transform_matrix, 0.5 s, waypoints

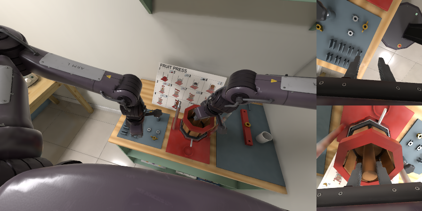R 454 -130 219, 24 11 -96, -43 90 0, 31. L 339 146 189, 0 0 -100, -97 -25 0, 40. Base. Head 11 54. Camera 128 14 730, 57 11 -82, 19 -98 0
right matrix: -0.871 -0.431 0.238 0.454 -0.415 0.903 0.114 -0.130 -0.264 0.001 -0.965 0.219; gripper: 0.031
left matrix: 0.254 -0.967 -0.001 0.339 -0.967 -0.254 0.002 0.146 -0.002 0.000 -1.000 0.189; gripper: 0.040
base: 0.000 0.000 0.000
head: 0.196 0.950

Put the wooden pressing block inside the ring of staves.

right matrix: -0.870 -0.431 0.238 0.453 -0.416 0.903 0.112 -0.130 -0.263 -0.002 -0.965 0.216; gripper: 0.047
left matrix: 0.254 -0.967 0.000 0.338 -0.967 -0.254 0.002 0.146 -0.002 -0.001 -1.000 0.190
